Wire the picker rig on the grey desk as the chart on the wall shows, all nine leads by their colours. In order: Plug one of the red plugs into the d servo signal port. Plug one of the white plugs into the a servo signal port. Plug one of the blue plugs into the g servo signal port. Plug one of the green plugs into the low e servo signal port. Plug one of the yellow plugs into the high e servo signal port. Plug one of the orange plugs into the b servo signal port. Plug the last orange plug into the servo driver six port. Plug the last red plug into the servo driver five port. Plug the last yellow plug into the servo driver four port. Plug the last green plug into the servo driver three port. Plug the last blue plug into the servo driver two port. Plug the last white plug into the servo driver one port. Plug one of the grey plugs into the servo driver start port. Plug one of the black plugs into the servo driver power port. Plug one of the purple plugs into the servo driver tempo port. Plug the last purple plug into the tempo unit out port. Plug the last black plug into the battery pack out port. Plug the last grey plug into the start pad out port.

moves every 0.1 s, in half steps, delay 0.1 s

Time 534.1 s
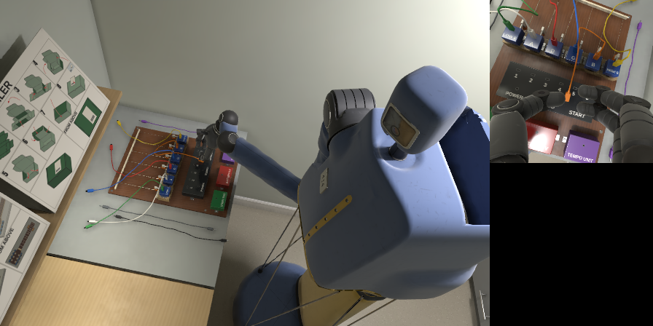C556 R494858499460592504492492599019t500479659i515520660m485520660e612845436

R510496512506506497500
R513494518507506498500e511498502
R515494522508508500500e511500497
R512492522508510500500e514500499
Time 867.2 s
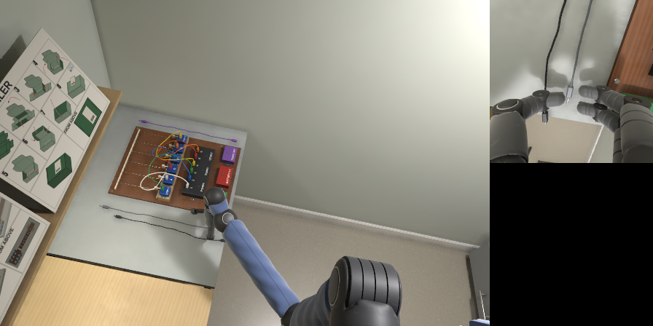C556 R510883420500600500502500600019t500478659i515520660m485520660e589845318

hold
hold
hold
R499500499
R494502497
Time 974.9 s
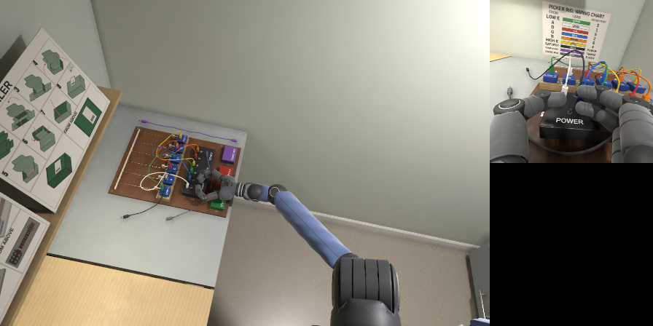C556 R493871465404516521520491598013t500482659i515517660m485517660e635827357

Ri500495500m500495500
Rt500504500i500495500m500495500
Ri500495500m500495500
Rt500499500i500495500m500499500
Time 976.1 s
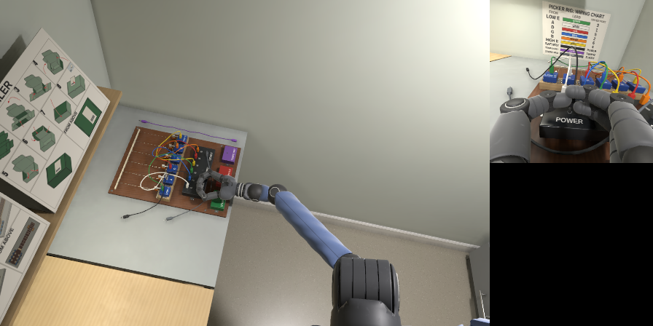C556 R493871465404516521520491598000t500491655i515500656m485515663e635827357

Rt500515491m500479487
Rt500511495
Rt500511496m500483487
Ri500490496
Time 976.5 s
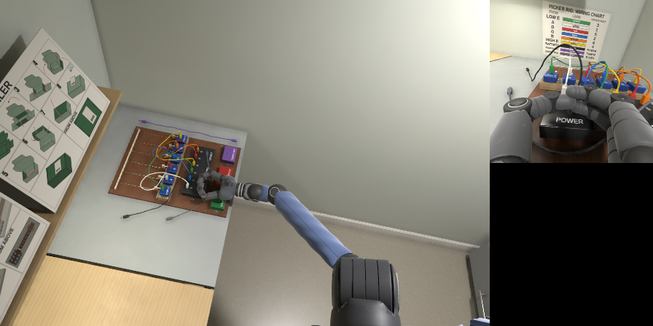C556 R493871465404516521520491598000t500495653i515501656m485510663e635827357

Rt500511495m500482487
Ri500489495m500482486
Rt500511494
Rt500512494m500483488
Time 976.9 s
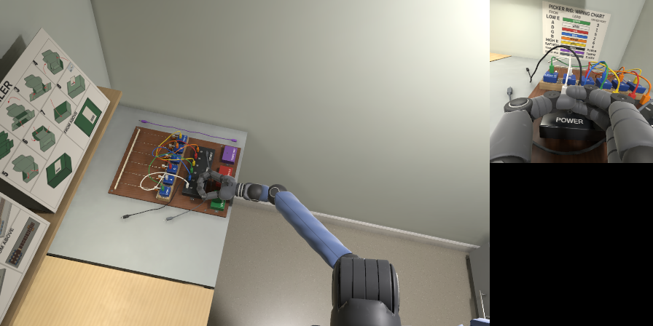C556 R493871465404516521520491598000t500495653i515501656m485510664e635827357

Rt500508496i500493497m500487490
Rt500495502i500507502m500501495
Rt500481506i500521504m500514498
Rt500479505m500517497
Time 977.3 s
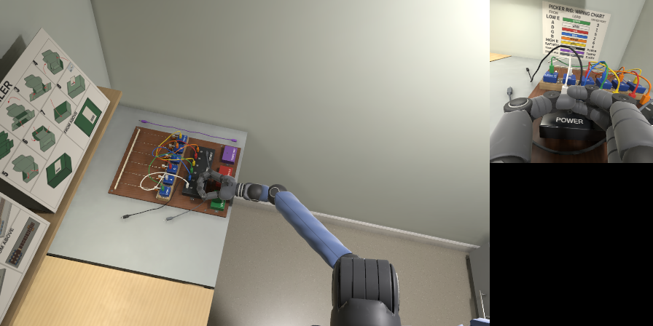C556 R493871465404516521520491598000t500490655i515508657m485513662e635827357

Rt500481504i500519503m500514498
Rt500491501
hold
hold
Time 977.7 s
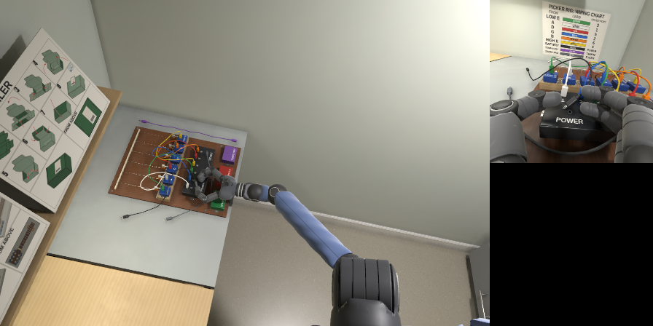C556 R493871465404516521520491598031t500472659i515525660m485526660e635827357

hold
hold
hold
R503490497495502490500e513492509
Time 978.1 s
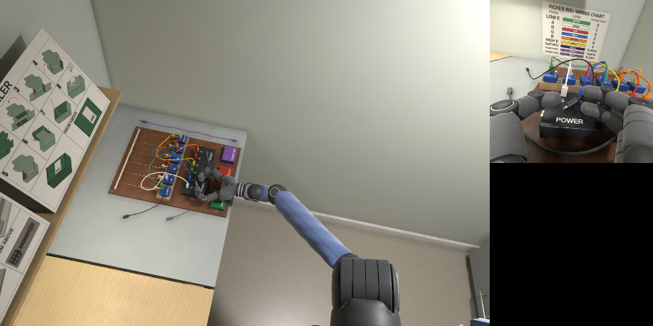C556 R493871465404516521520491598033t500472659i515527660m485527660e635827357

R506486497492506479500e523486510
R507482495490508466500e523484513
R505484494487512458500e519482523
R503484497484516455500
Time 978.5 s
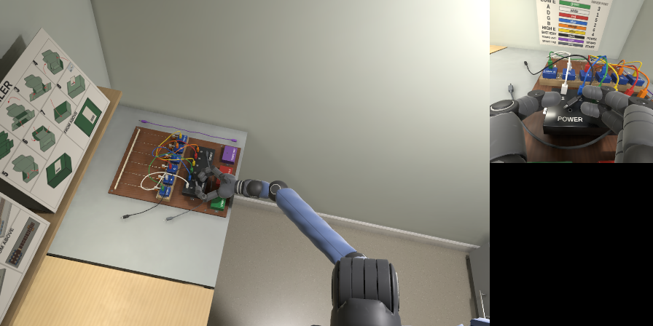C556 R494870465411538524524494597033t500472659i515527660m485527660e641824359

R500488497481518453500
R498492496480518451500
R499492499481518453500
R500494500487512469500e455494543
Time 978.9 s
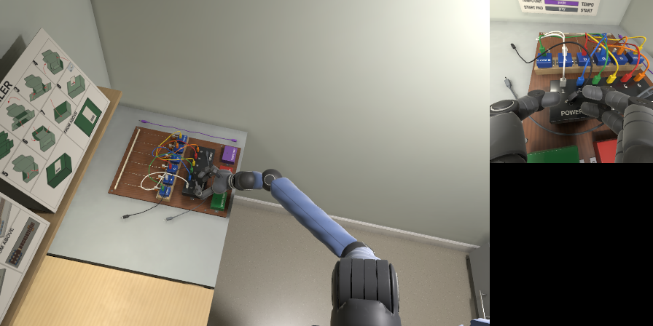C556 R494869465432568528536497593033t500472659i515527660m485527660e639820371

R500496500e447524492
Re443540464
R500494497e440540461
Re438538461
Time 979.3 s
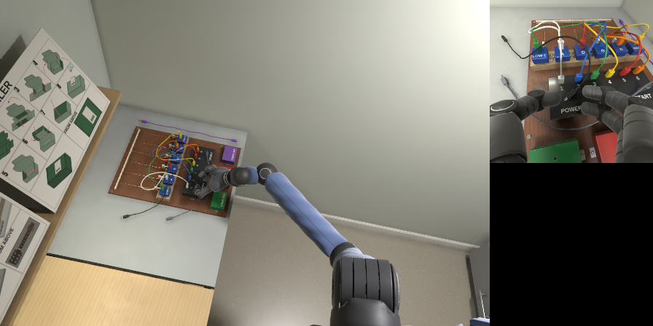C556 R495869465437572527537497593033t500472659i515527660m485527660e628827365

Re438534461
R499498499e436530463
Re434528466
Re432526467
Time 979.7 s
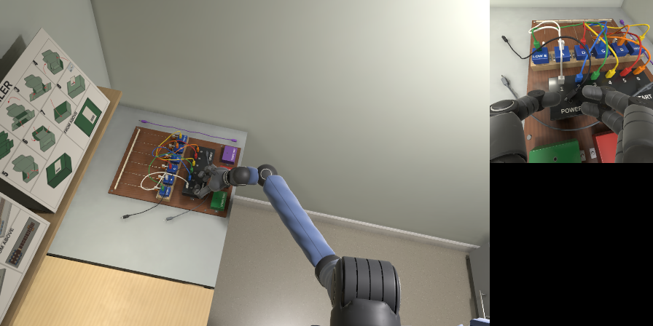C556 R494869465437572527537498593033t500472659i515527660m485527660e619832357

Re431524466
R500496497e428520469
Re428516472
Re428514475
